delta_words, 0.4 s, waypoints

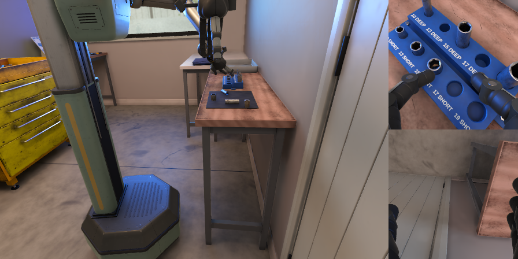R 49 65 605, 0 100 0, -5 0 100, 126, tips 0 -75 145, 23 74 147, 0 74 147, -23 74 147. L 191 253 1245, 60 65 47, 59 4 -81, 41, tips 0 30 144, 23 -97 134, 0 -29 146, -23 -94 136. Base. Camera 1128, -2 44 90, 100 5 0

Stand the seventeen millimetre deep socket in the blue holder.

R right 0 L left 14 up 8 near 141 tipnear 10 cw 17 tipleft 18 open 1t500501500i500495495m500499500r500492493 B500500500
